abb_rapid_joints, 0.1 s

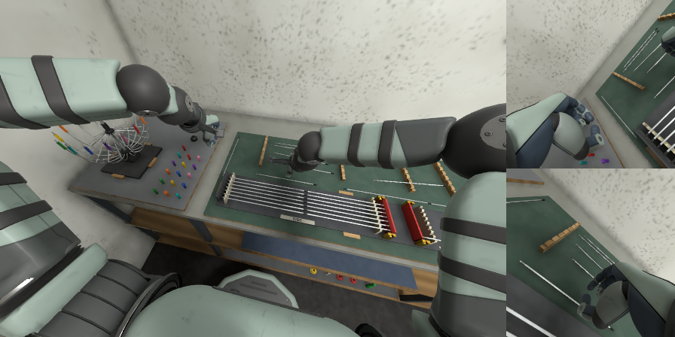R joints 126 8 51 105 50 6 14, 518 -33 60, -6 12 -99, 99 -13 -8, 3, tips 14 28 91, 15 50 92, 6 37 62, -9 34 55. L joints 158 40 43 122 56 -6 -15, 474 210 204, 0 0 -100, -100 0 0, 2, tips 14 -29 91, 15 -51 92, 5 -37 62, -8 -34 55. Torso joints 591. Base. Head 12 52. Camera 127 17 557, 60 13 -79, 21 -98 0
T_ROB_R: MoveAbsJ [126.1,7.7,50.9,105.0,50.5,6.4,14.3], vmax, fine, tool0;
T_ROB_R: g_MoveTo 2.7;
T_ROB_R: Set_thumb [14.1,28.1,90.6];
T_ROB_R: Set_index [15.0,50.2,92.2];
T_ROB_R: Set_middle [5.6,36.6,61.7];
T_ROB_R: Set_ring [-8.6,34.1,55.1];
T_ROB_L: MoveAbsJ [157.5,39.8,42.9,122.3,55.9,-6.2,-15.1], vmax, fine, tool0;
T_ROB_L: g_MoveTo 2.4;
T_ROB_L: Set_thumb [14.3,-28.7,90.8];
T_ROB_L: Set_index [14.9,-50.8,92.2];
T_ROB_L: Set_middle [5.5,-36.5,61.9];
T_ROB_L: Set_ring [-8.3,-34.0,55.2];
Set_torso [591.1];
Set_base [0.0,0.0,0.0];
Set_head [12.0,51.9];

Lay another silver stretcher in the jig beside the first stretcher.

T_ROB_R: MoveAbsJ [125.4,7.5,50.5,105.0,50.2,7.2,14.6], vmax, fine, tool0;
T_ROB_R: g_MoveTo 2.8;
T_ROB_R: Set_thumb [14.2,27.6,90.6];
T_ROB_R: Set_index [14.7,50.1,92.1];
T_ROB_R: Set_middle [5.6,36.6,61.9];
T_ROB_R: Set_ring [-8.6,34.1,54.4];
T_ROB_L: MoveAbsJ [157.5,39.7,42.8,122.3,55.9,-6.2,-15.1], vmax, fine, tool0;
T_ROB_L: g_MoveTo 2.5;
T_ROB_L: Set_thumb [14.3,-28.8,90.8];
T_ROB_L: Set_index [14.8,-50.8,92.2];
T_ROB_L: Set_middle [5.5,-36.6,62.0];
T_ROB_L: Set_ring [-8.3,-34.0,55.3];
Set_base [0.0,-0.1,0.0];
